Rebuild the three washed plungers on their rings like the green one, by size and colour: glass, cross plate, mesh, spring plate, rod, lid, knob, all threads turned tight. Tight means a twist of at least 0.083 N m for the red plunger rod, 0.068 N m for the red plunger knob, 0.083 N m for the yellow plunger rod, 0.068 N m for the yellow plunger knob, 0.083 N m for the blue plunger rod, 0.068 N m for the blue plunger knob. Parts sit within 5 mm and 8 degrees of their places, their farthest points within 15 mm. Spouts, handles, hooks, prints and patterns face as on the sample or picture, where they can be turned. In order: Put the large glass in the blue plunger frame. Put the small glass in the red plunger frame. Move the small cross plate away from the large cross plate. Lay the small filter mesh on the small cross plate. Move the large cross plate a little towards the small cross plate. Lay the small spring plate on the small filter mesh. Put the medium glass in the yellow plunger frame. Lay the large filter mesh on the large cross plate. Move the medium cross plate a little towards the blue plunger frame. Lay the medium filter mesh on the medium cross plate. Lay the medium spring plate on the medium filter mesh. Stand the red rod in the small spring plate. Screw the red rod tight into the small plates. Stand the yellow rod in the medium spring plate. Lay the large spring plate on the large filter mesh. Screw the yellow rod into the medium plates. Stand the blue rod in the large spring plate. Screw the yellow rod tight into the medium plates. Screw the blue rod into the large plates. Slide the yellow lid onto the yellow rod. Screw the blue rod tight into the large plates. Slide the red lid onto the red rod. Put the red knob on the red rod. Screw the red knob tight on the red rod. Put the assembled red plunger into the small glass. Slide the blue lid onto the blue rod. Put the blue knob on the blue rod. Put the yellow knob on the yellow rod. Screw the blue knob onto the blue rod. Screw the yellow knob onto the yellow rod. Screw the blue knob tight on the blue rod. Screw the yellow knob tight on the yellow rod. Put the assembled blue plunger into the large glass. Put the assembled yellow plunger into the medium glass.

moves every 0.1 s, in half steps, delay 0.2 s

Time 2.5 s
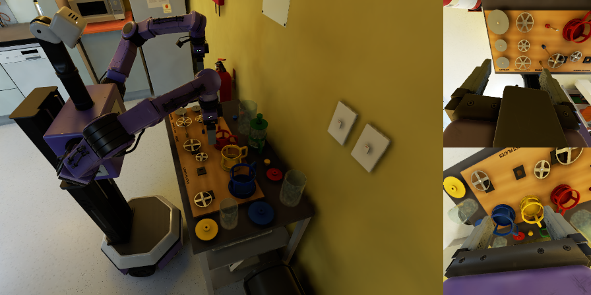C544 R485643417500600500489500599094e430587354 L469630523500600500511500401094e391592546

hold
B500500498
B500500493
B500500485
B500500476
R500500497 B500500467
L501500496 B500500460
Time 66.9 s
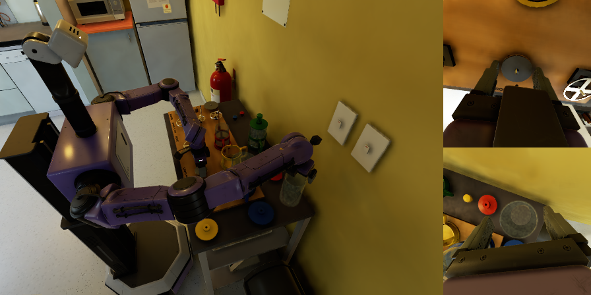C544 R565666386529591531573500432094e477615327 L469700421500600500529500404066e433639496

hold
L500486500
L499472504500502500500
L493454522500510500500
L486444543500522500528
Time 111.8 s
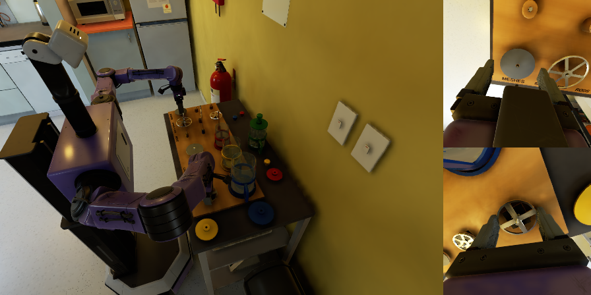C544 R480701387504600507496507400071e468603311 L432693533500600500529500404085e349636523

R502502501495500503500
R500500500
hold
hold
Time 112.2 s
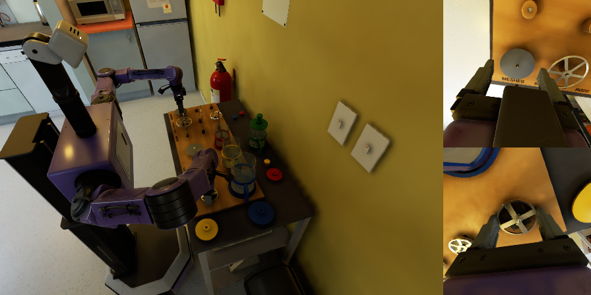C544 R480702387499600500496500400071e470603317 L432693533500600500529500404085e349636523

R500500500500500500510 L498512499
L498522499
L498532499
L500532500
L501524498
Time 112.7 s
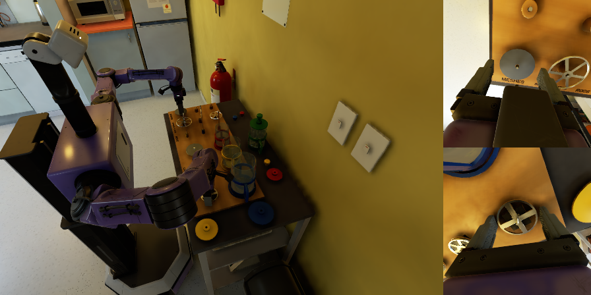C544 R480702387500600500496500400081e470603317 L432694533500600500529500404085e349636523

R500498500 L500512500501500498486
R500486500
R499472494
R499448476
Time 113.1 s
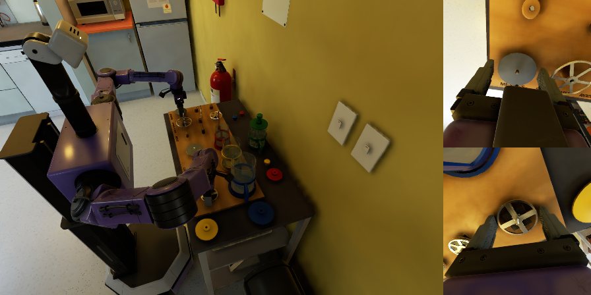C544 R480702388500600499496499400081e470603317 L432698533500600500529500404076e349637523

R499432450
R496430415
R496438389
R493452371500502500500
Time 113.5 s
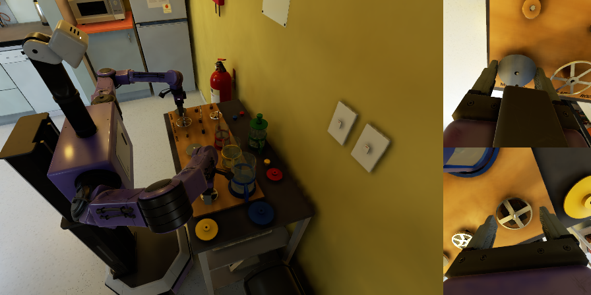C544 R480696385500600500496500400081e467600313 L432698533500600500530500404071e349637523

R493460364
R493464361
R493466364e396600371
R493470374e407646382
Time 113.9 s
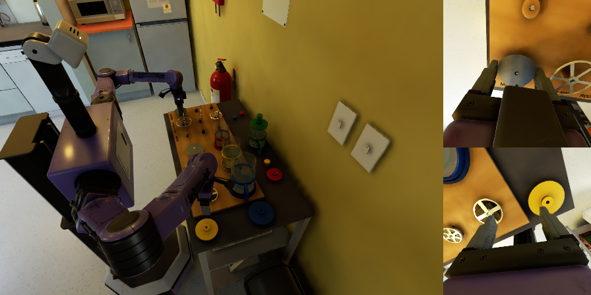C544 R480687366500600500495500400081e454601293 L432698533501600500529500404071e349637523

R492474389e427704406
R493478397e439734439
R493478397e441712471
R493478397499504502500e433650485
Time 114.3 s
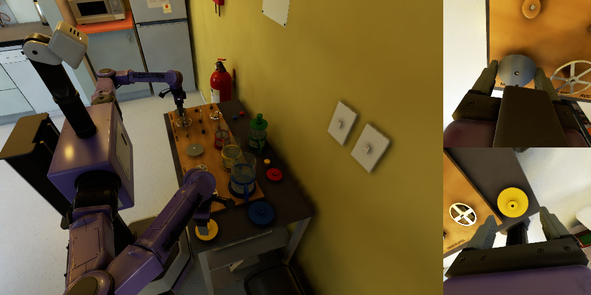C544 R480681346501600501495501400081e439621272 L432698533501600500529500404071e349637523

R491482408e438578491
R494486431 Le500498503
R497492459
hold
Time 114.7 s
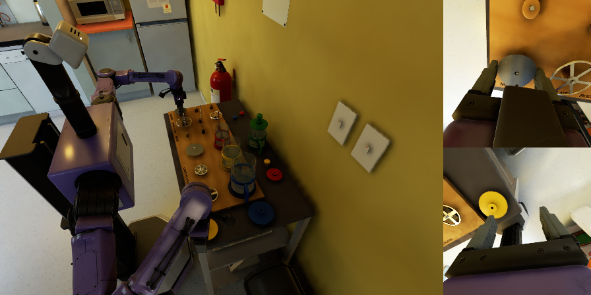C544 R479678330501600502495502400081e429650268 L432698533500600500530500404071e349637523

hold
hold
hold
L500486500
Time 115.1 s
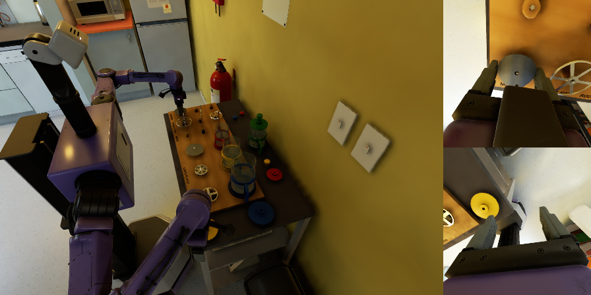C544 R479677325500600501494501400081e425651267 L432698533500600500530500404071e349637523

L501470496
L505446484
L512426463
L519410438
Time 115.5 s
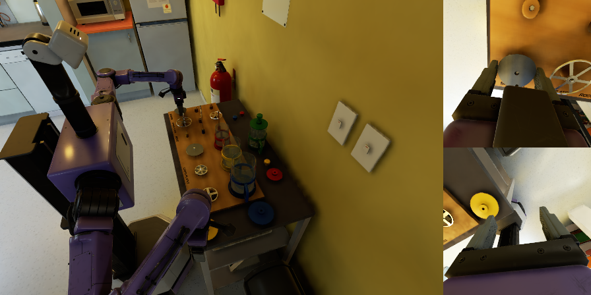C544 R479677325500600500494500400081e425651267 L432697533501600500529500404071e349637523

L525402418
L529402403
L532402395
L532404393
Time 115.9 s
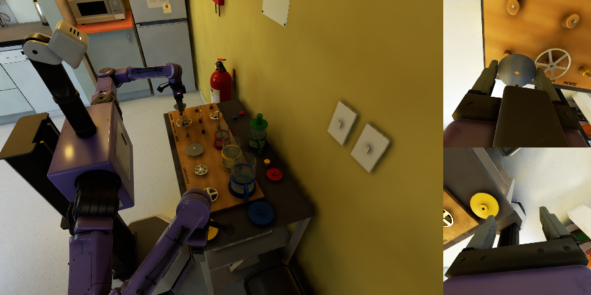C544 R479677325500600500494500400081e425651267 L435684525501600500530500404071e351636524

L533406391
L534414387e592480510
L536426381e600480506
L540446373
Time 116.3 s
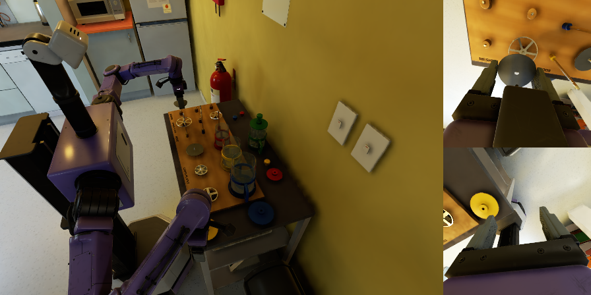C544 R479677325500600500494500400081e425651267 L440668509501600501530500404071e360634526

L540468366
L541488362
L543502360
L543516360e620486468
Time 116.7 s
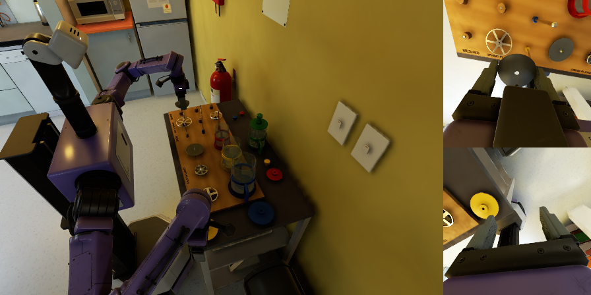C544 R479677325500600500494500400081e426651267 L447658489500600501529501404071e377630527

L543530363e618492461
L542542364e615504456
L541550369e612506446
L541554369e611512438
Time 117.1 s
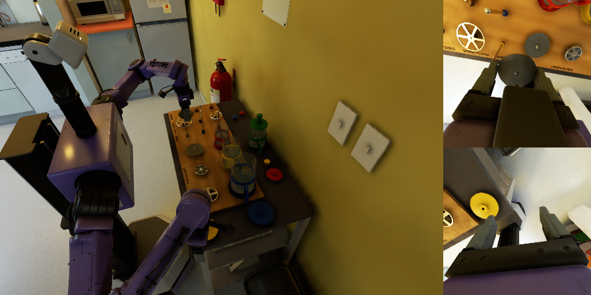C544 R479677325500600500494500400081e426651267 L454660467500600501529501404071e396627523

L541556369e608520432
L541558369e605520420
L541558369e599526415
L541558369e592530407
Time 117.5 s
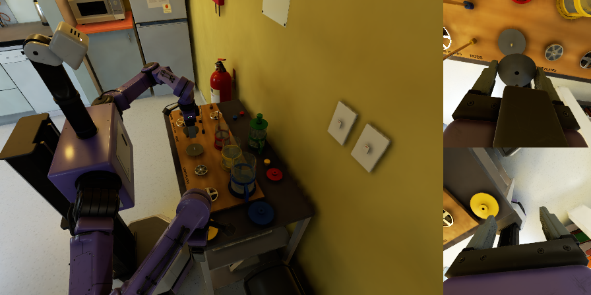C544 R479677325500600500494500400081e426651267 L460667447500600501529501404071e414628514

L542556367e587532398
L541558369e578534393
L541558369e569534388
L542558370e561530385
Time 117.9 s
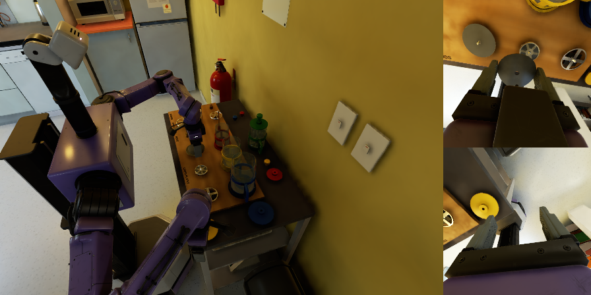C544 R479677325500600500494500400081e426651267 L467676426500600501529501404071e430632500

L542558370e549534381
L540560376e539538380
L537560386e529540387
L530552411
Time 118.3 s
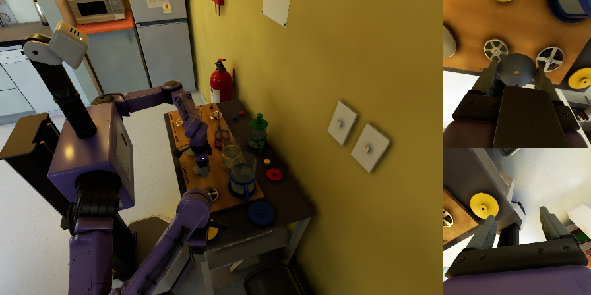C544 R479677325500600500494500400081e426651267 L474685405500600501529501404071e440636481

L520542439
L513526467
L507514488498500499500
hold
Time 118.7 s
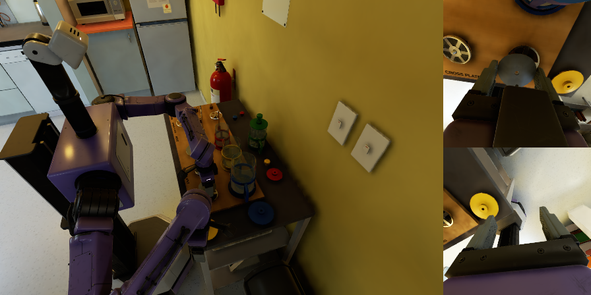C544 R479677325500600500494500400081e425651267 L479693389499600501529501404071e445641465

hold
hold
hold
hold
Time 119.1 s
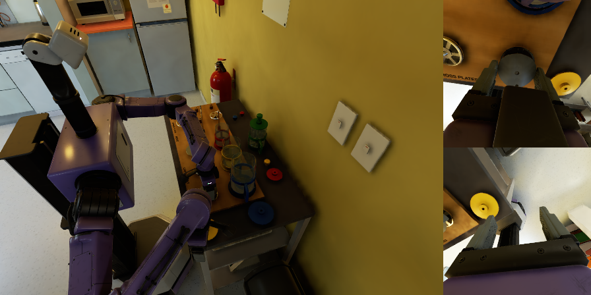C544 R479677325500600500494500400081e425651267 L480695387500600500529500404071e445642464

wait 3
L502508501
L502516501
L502522501
L500524500
L500522500e498518499
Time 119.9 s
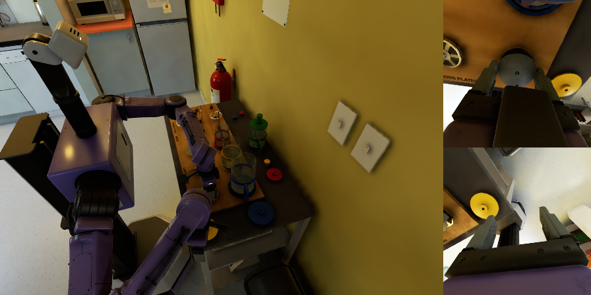C544 R479677325500600500494500400081e425651267 L480697388500600500529500404071e445643464

L500520500
hold
L500508500500500500509
hold
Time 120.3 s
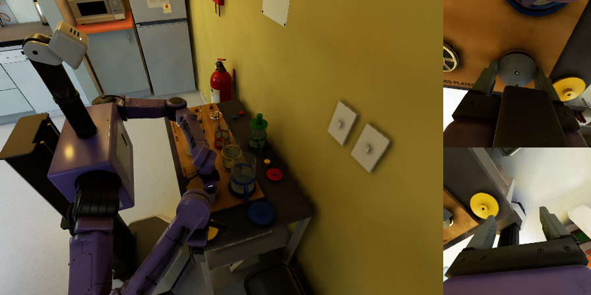C544 R479677325500600500494500400081e426651267 L480700388500600500529500404071e444645463

hold
hold
hold
hold
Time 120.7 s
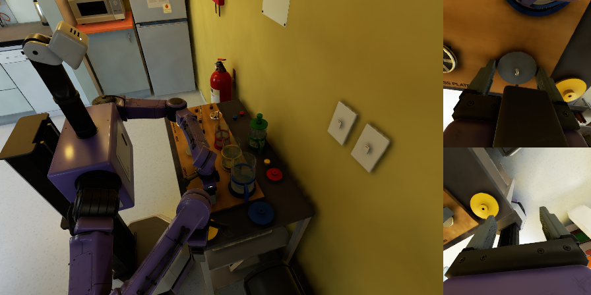C544 R479677325500600500494500400081e426651267 L480701388500600500530500404080e444646463

L499484502
L499468504500502500500
L502444527500510500500e499472527
L503428554500518500505e495470547
L506422589500530500500e487474577
L505426612500536500500e480474592
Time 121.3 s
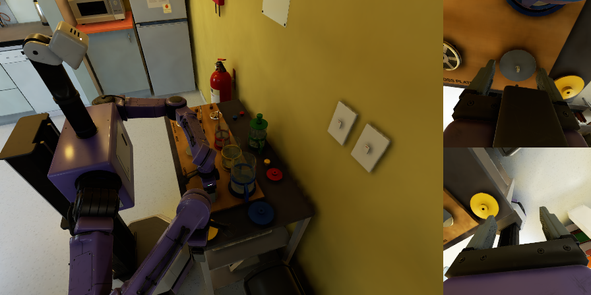C544 R479677325500600500494500400081e426651267 L480697388500600500528500404080e445643464

L506434627500542500500e472478603
L506438633500544500500e466486601
L508440634502546501500e459486600
L507440636502546501500e457488589
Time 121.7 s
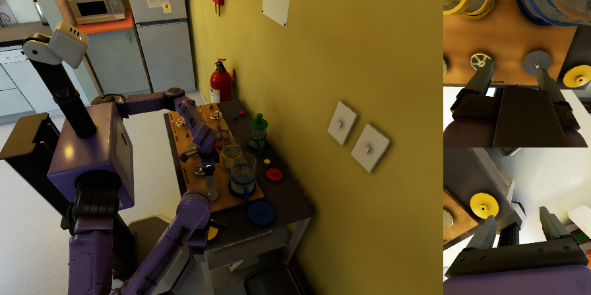C544 R479677325500600500494500400081e425651267 L481685404501600500511500401085e442639478

L507442636502546501500e454490583
L508442637502546501500e451488581
L507448639502546501500e449492574
L509452640502548501500e447494570
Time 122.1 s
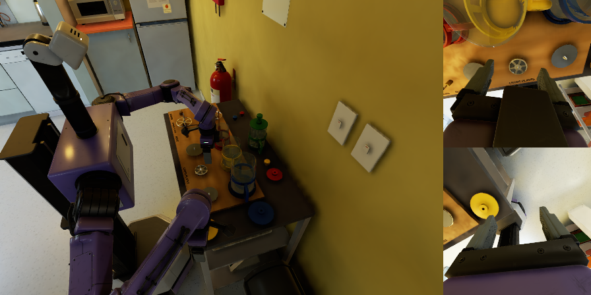C544 R479677325500600500494500400081e426651267 L481676425501600500486500401085e435638493

L507464641502548501500e442506566
L509474646502548501500e445508559
L508482647502548501500e442502556
L507486649502550501500e439494554
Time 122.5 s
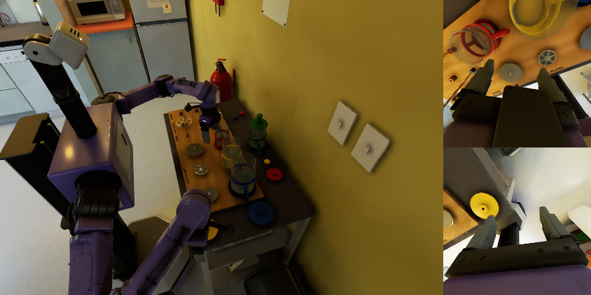C544 R479677325500600500494500400081e426651267 L482668446501600500461500408085e426637504

L508488647500550500500e441492548
L508494647500550500500e442494543
L508506644500548500500e449502536
L507522641502548501500e453510529
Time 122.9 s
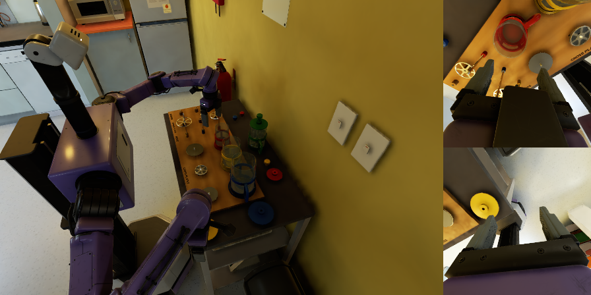C544 R479677325500600500494500400081e426651267 L483665470500600500438500422085e416637513

L507544636503546500500e457524525
L506566627503544500500e465540518
L506582620501540498500
L505592612500538500500
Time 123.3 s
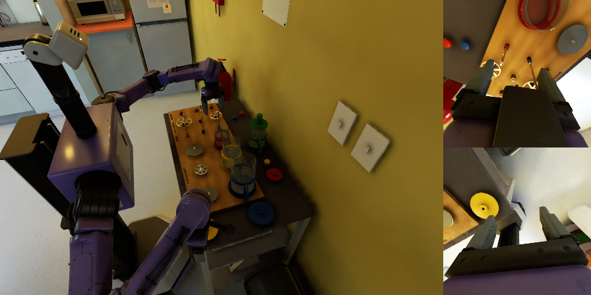C544 R479677325500600500494500400081e426651267 L484667492500600499419499441085e409638518

L506596602500534500500
L504596591501532498500
L505582568501524498500
L504562547501516498500
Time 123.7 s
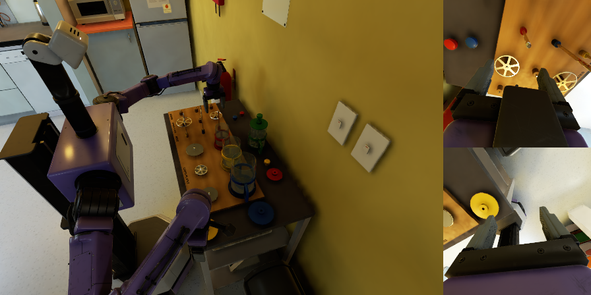C544 R479677325500600500494500400081e425651267 L485681511500600499408499460085e404646519

L503536522
hold
hold
L500500500
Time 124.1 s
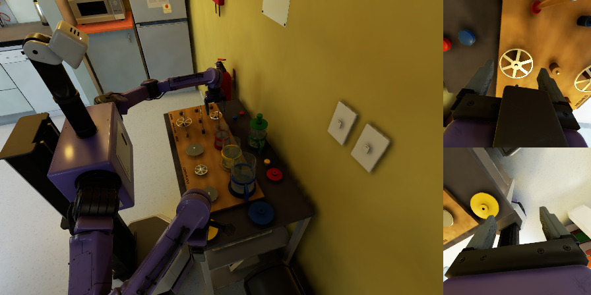C544 R479677325500600500494500400081e425651267 L485692520500600499405500470085e402651519

hold
hold
L500510500
L501522498
L501530498
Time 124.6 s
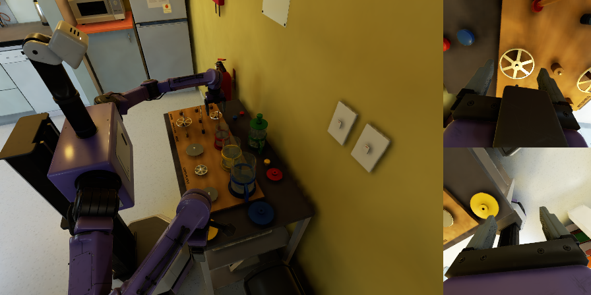C544 R479677325500600500494500400081e425651267 L485693521500600500405500470085e402651519

L501532498
L500522500
L500512500
hold
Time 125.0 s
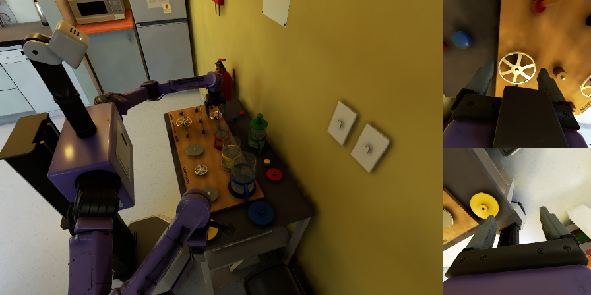C544 R479677325500600500494500400081e425651267 L485697520500600500405500470085e402652519

hold
L500500500500502500485
hold
hold
L500500500500500500497
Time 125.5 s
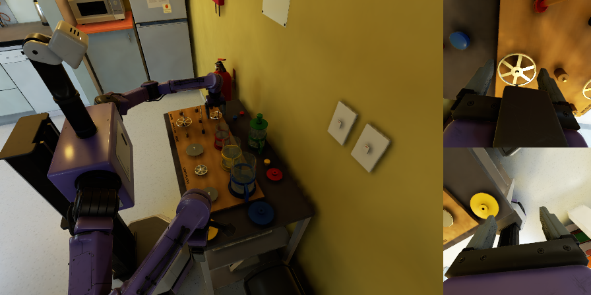C544 R479677325500600500494500400081e425651267 L485698520500600500405500470073e402653519

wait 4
L500486500
L498470499
L499440492
L498416480
L497392465
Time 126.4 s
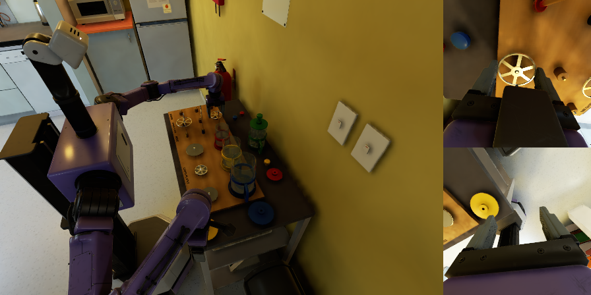C544 R479677325500600500494500400081e425651267 L485696520500600500404500471071e402652519

L496378451e514446501
L496376435e520442498
L495384419e523446493
L494408398e526450490
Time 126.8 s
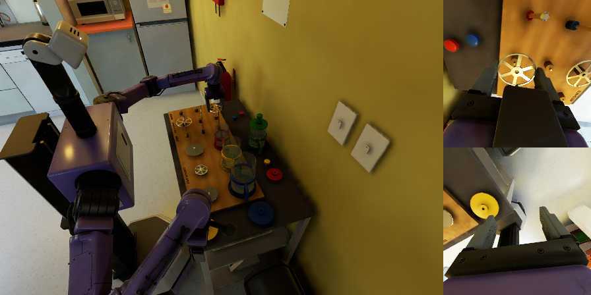C544 R479677325500600500494500400081e425651267 L485682516500600500404500471071e403645520

L493434377e528462487
L492462363
L491480357
L491490354
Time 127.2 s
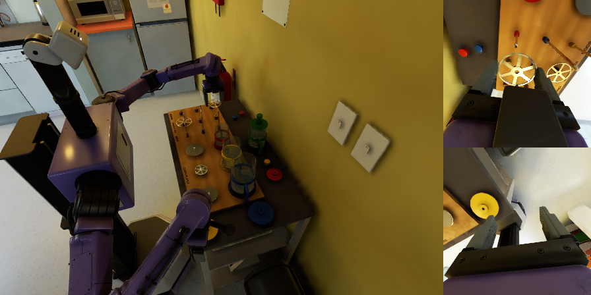C544 R479677325500600500494500400081e426651267 L485665501500600500404500471071e407637519

L492492353e546482468
L492494353e550486463
L490494352e557482454
L492492353500500500500e560480448
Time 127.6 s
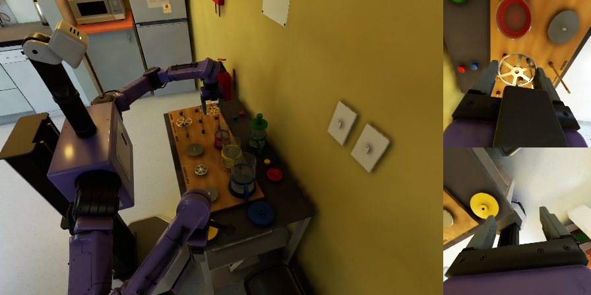C544 R479677325500600500494500400081e425651267 L484663479500600500404500471071e413633515

L489494353e559476442
L491494354e560476435
L489498353e559478429
L492508356e558488424
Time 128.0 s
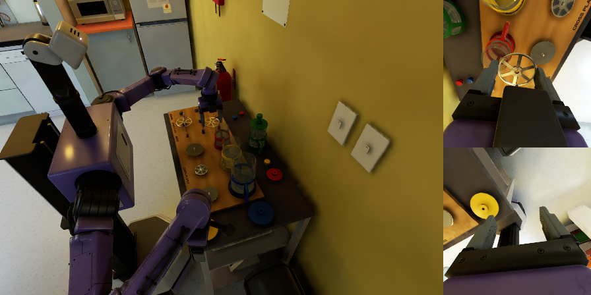C544 R479677325500600500494500400081e426651267 L483661455500600501404500471071e422630508

L491524357e557504422
L492548366e555520418
L491566373e549534419
L494582380e544544420
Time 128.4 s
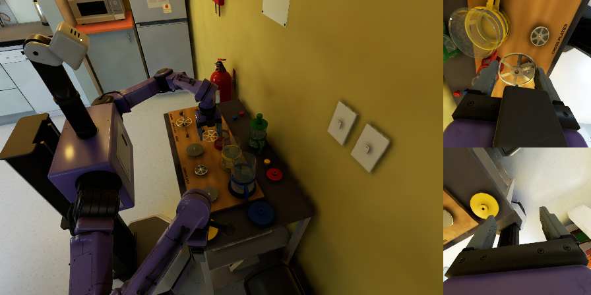C544 R479677325500600500494500400081e426651267 L482662432500600501404500471071e432627496

L493588384e538550420
Re499498502 L494590385e533554417
L493592387e527556414
L494592393e521556417
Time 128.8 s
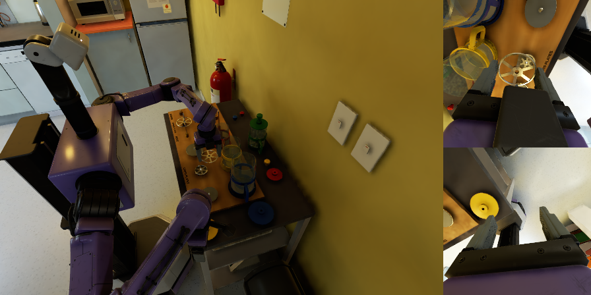C544 R479677325500600500494500400081e426651267 L481674412500600501404500471071e440633483

L495590401e515556417
L496574425
L498556448
L500532474
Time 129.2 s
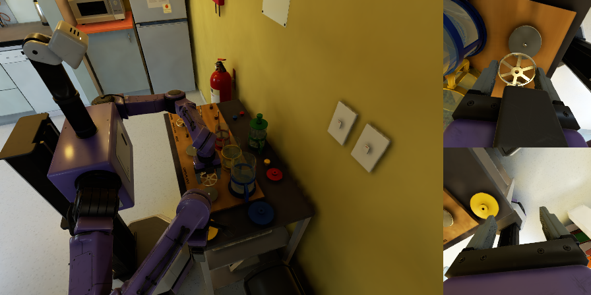C544 R479677325500600500494500400081e426651267 L480688395500600501404500471071e444641469

hold
L500506497
hold
hold
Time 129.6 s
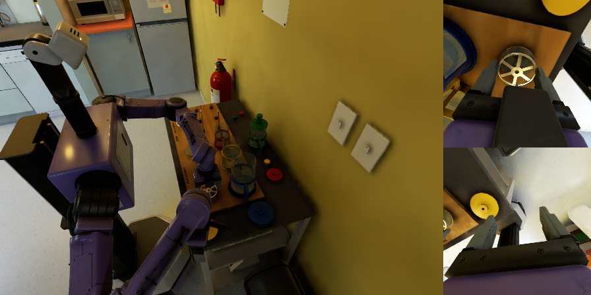C544 R479677325500600500494500400081e426651267 L480695388500600501404500471071e444645463

hold
L500504500
L500510500
L500516500
L500520500
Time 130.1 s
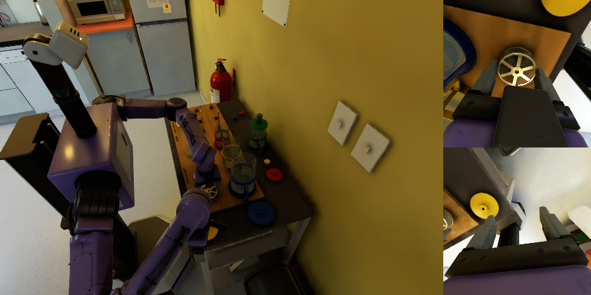C544 R479677325500600500494500400081e426651267 L480696388500600500404500471071e444646463

L500520500
L500518500
L500512500
hold
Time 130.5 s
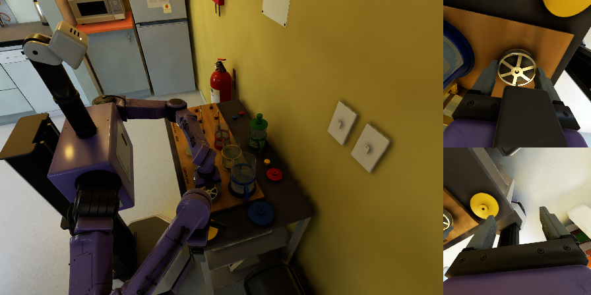C544 R479677325500600500494500400081e426651267 L480698388500600500404500471071e444647463

hold
hold
L499500502500500500509
hold
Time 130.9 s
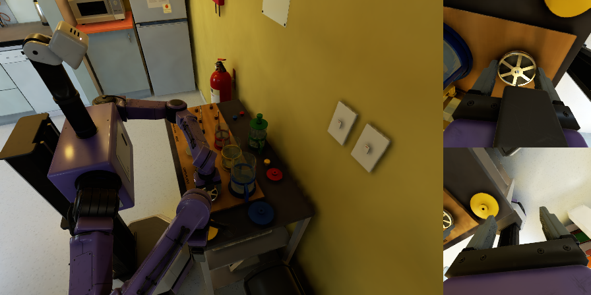C544 R479677325500600500494500400081e426651267 L480700387500600500404500471071e444648463

hold
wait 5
L500498500e500506497
L500486500
L499470504500498500500
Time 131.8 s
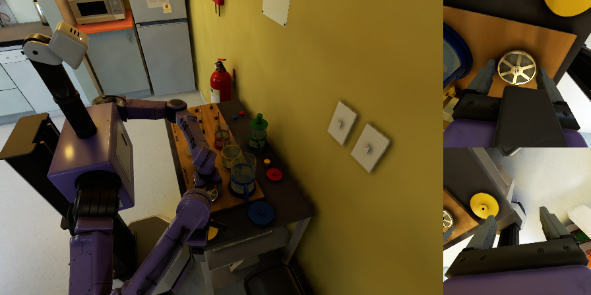C544 R479677325500600500494500400081e426651267 L480700388500600500404500471080e444648463

L496446527500490500500
L489430558500480500460e495454560
L485426593500470500460e486452591
L482430616500462500460e474454612
